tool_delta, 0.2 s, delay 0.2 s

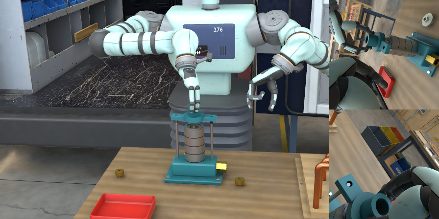R 65 451 1338, 0 100 0, 7 0 -100, 29, tips 13 17 105, 18 59 105, 3 58 106. L 248 437 1274, -11 91 -41, 96 0 -27, 26, tips 13 -13 104, 13 -65 105, 5 -37 62. Base. Camera 673, -1 32 95, 100 4 0

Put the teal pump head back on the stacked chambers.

R500499519500502501484t503529490i499481494m500491496 L500500500500500500499t500500500i500500500m500500500 B500500500
